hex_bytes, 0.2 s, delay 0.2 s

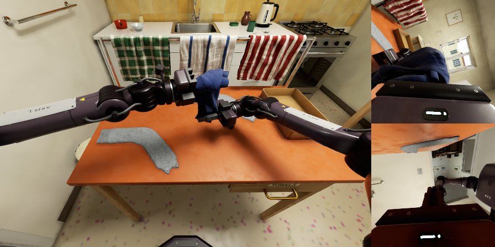R 56 379 394, -95 0 -31, 31 0 -95, 4. L 85 227 384, 95 0 31, 12 -92 -37, 6. Base. Head 0 46. Camera 1355, 0 72 69, 100 0 0

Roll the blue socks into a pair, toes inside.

7F47FE7FD800800800FA67E87E87F380080299BF4F800800800800800
